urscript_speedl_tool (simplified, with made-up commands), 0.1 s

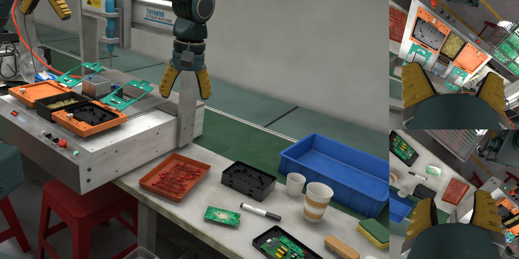R 1 276 742, -2 100 1, -99 -2 -13, 64. L -419 187 1042, 0 100 0, -97 0 25, 87. Camera 649, 4 44 90, 100 -9 0

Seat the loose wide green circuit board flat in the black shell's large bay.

right: speedl(in_tool([0.036, -0.149, 0.126, -0.07, -0.01, -0.69]), a=5)
right: rq_move(71)
left: speedl(in_tool([-0.003, 0.037, 0.002, 0.00, 0.00, 0.00]), a=5)
left: rq_move(1)
